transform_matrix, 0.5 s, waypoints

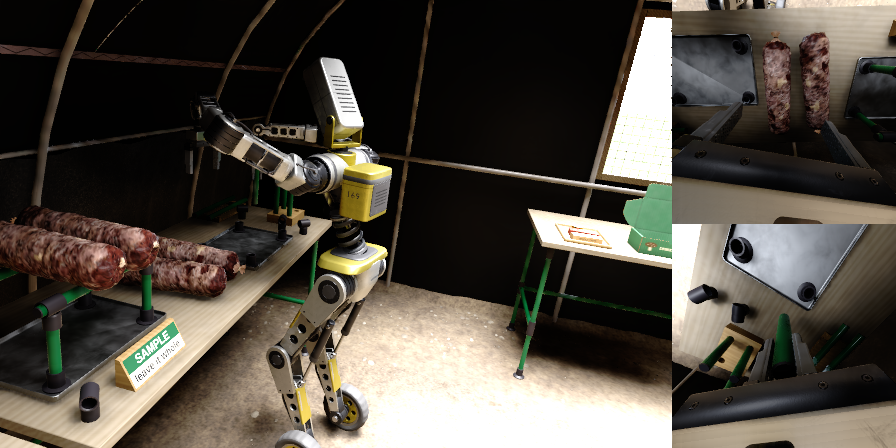R 564 -223 247, 0 0 -100, 54 84 0, 24. L 376 304 385, 0 0 -100, 0 100 0, 110. Base. Camera -734 1470 732, 44 -85 -30, -87 -49 11
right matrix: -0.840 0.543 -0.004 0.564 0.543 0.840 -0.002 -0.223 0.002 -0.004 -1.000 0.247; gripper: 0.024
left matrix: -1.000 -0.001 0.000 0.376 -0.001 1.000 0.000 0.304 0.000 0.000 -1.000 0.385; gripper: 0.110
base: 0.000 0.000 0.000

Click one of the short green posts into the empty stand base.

right matrix: -0.840 0.542 -0.001 0.580 0.542 0.840 -0.001 -0.146 0.000 -0.001 -1.000 0.193; gripper: 0.014
